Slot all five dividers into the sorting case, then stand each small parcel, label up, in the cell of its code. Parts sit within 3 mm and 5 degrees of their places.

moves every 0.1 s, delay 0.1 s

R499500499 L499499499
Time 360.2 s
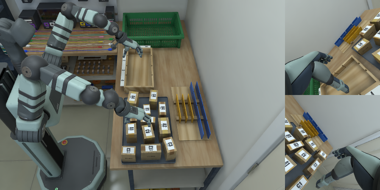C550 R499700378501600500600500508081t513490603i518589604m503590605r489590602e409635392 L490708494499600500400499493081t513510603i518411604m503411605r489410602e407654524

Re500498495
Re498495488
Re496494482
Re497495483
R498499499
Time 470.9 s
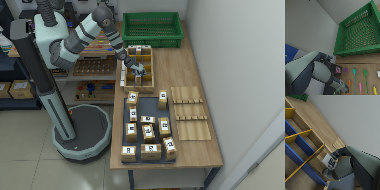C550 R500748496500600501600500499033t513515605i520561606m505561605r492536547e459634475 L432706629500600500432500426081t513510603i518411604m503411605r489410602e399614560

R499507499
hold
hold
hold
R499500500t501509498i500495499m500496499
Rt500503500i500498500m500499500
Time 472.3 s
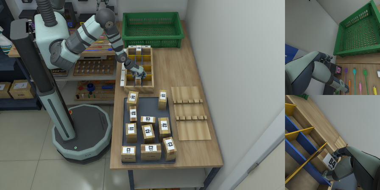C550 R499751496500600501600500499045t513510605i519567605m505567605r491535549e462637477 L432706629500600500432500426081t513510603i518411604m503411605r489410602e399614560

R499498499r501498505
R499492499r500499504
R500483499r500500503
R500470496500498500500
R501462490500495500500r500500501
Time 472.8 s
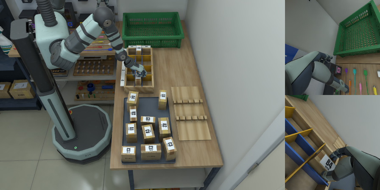C550 R500744496500600501600500500046t513510605i519568605m505568605r492534555e458632474 L432706629500600500432500426081t513510603i518411604m503411605r489410602e399614560

R503467476500488500500
R505478461500480501500
R507490449500474501500e490498423
R509497443501470500500e488505432
R510499440501467499500e487512436
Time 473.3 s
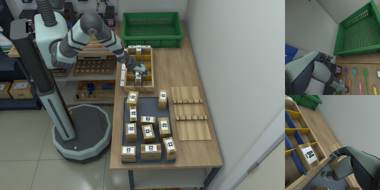C550 R502734479499600501595501530046t513510605i519568605m505568605r492534555e452626448 L432706629500600500432500426081t513510603i518411604m503411605r489410602e399614560

R510499438500465499500e487518440
R510499436500464499500
R511499435500464499500
R511501436500464500500
R510505437499464500500
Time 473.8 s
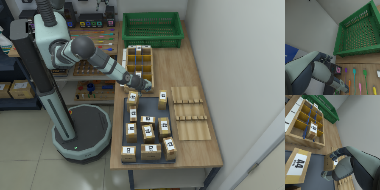C550 R509734442500600501555499583046t513510605i519568605m505568605r492534555e447637418 L432706629500600500432500426081t513510603i518411604m503411605r489410602e400614561

R509516440499466500500
R508526444500469500500
R505528457500477500500
R503522471500485499500
R501511486500492499500
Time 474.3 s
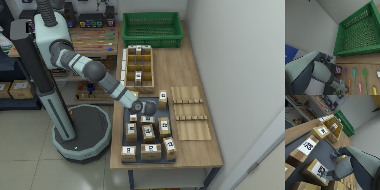C550 R513746417499600501510499599046t513510605i519568605m505568605r492534555e456661410 L432706629500600500432500426081t513510603i518411604m503411605r489410602e400614561

hold
hold
hold
hold
hold
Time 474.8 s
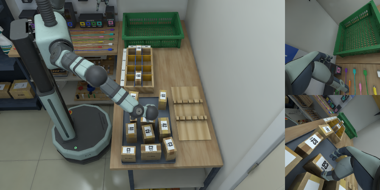C550 R513747416500600501507500600046t513510605i519568605m505568605r492534555e456663410 L432706629500600500432500426081t513510603i518411604m503411605r489410602e400614561

hold
R498499501
hold
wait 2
R496501501499500499500
R494504501498500499500
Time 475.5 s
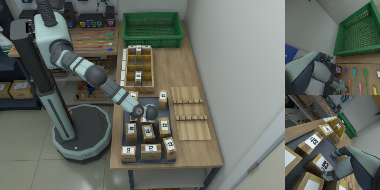C550 R513747416500600500508500600046t513510605i519568605m505568605r492534555e456663410 L432706629500600500432500426081t513510603i518411604m503411605r489410602e400614561

R494509500
R496513500
R497512500
R498509501
hold
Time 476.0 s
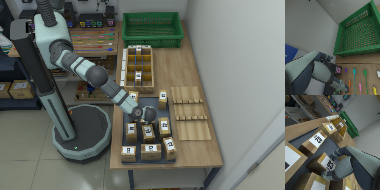C550 R511752416500600499507501600046t513510605i519568605m505568605r492534555e457665410 L432706629500600500432500426081t513510603i518411604m503411605r489410602e400614561

R499501501
hold
hold
R498499500t500502500i501498500m500498500
Rt500505500i501495500m500495500
hold
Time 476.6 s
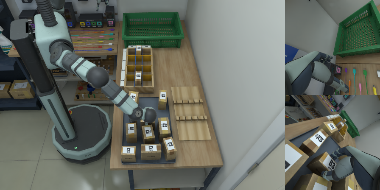C550 R511754415500600499508501600044t513511605i520567605m505567605r492534555e458666410 L432706629500600500432500426081t513510603i518411604m503411605r489410602e400614561

Rt500505500i500495500m500495500
Rt500505500i500495500m500495500
Rt499500500i500495500m500498500
Rt500504499i499498499
Rt500509498i499497499m500498499r500500498
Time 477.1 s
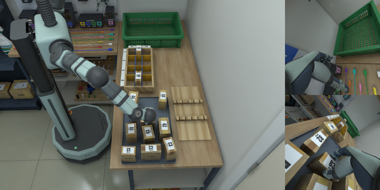C550 R511753416500600499507501600036t513514605i520562606m505562605r492534555e458666410 L432706629500600500432500426081t513510603i518411604m503411605r489410602e400614561

R499497501t501514497i499497499m500496498
R499490501t501512498i500495499r500500497
R499480501i500494499m500494498
R498464501i499493499r500500498
R498449504500501500500r500500498
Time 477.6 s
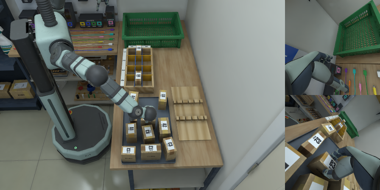C550 R511746415500600499508501600034t513516604i520562605m506562605r492534552e456660410 L432706629500600500432500426081t513510603i518411604m503411605r489410602e400614561

R497440514500505500500
R495443526499510500500t501511498r500500498
R493455543499517500500e477451517
R492471557500523501500i500494499r500500498e478456520
R491486564500526501500
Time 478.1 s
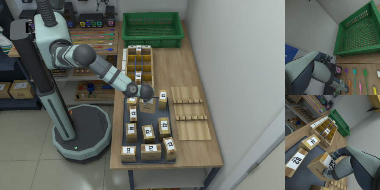C550 R510723429500600498526502597033t513516604i520562605m506562605r492534550e448640415 L432706629500600500432500426081t513510603i518411604m503411605r489410602e400614561

R491495566500527500500
R490500567500527500500r500501499
R490500568500527500500
R490499567500527500500
R490499568500528499500
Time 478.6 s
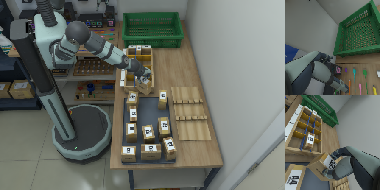C550 R506721463499600499568502573033t513516604i520562605m506562605r492535548e442625430 L432706629500600500432500426081t513510603i518411604m503411605r489410602e400614560

R491499568500528499500r500501499
R492499567500528499500
R492499567501528499500
R492500567501528499500
R492500564501526499500
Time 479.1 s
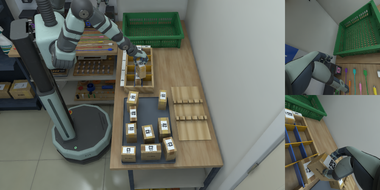C550 R502721502499600499596501528033t513516604i520562605m506562605r492536547e440617472 L432706629500600500432500426081t513510603i518411604m503411605r489410602e400614560

R492501557501524500500e491513558
R494506542501518500500e503515534
R496510526501512499500e511515519
R499508511501506499500
hold
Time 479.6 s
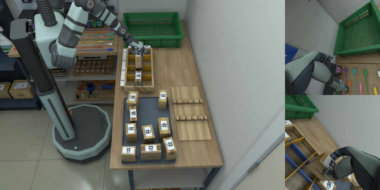C550 R499724522500600500600500500033t513516604i520562605m506562605r492536547e440623490 L432706629500600500432500426081t513510603i518411604m503411605r489410602e399614560

R499499498
R498499498
R499500499
R499506499
R499512499500501501500
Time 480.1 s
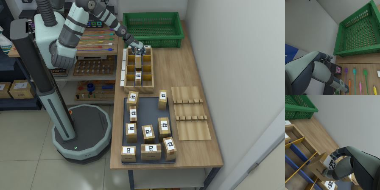C550 R499725522500600501600500500033t513516604i520562605m506562605r492536547e440623490 L432706629500600500432500426081t513510603i518411604m503411605r489410602e399614560

R499520499e516513504
R499525499e523517502
R499526499e521518503
R499523499
R499520499t502511498m499495499r499501500
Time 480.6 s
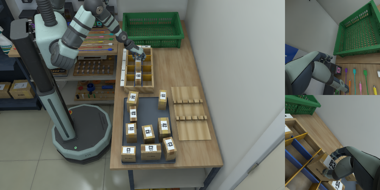C550 R499737522499600500600501499033t513516604i520562605m506562605r492536547e448631493 L432706629500600500432500426081t513510603i518411604m503411605r489410602e399614560

R498521499
R499525499e519521503
R499529499e522525502
R500524499
R499516499
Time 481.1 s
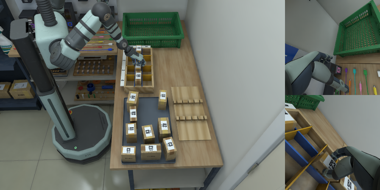C550 R499750522499600500600501499033t514516604i520562605m505562605r491536547e456641495 L432706629500600500432500426081t513510603i518411604m503411605r489410602e399614560

R499507499
hold
hold
hold
hold
